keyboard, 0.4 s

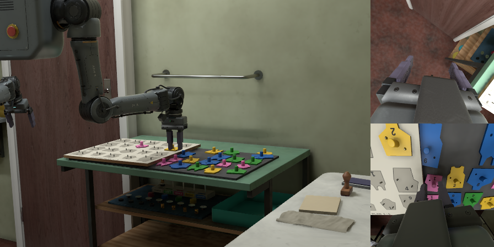R -54 438 2147, 0 100 0, 94 0 -35, 30. L -757 372 2449, 6 91 42, 99 0 -13, 94. Base. Camera 503, 0 16 99, 100 3 0

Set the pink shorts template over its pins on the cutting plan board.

R> d2 f11 s10 e4
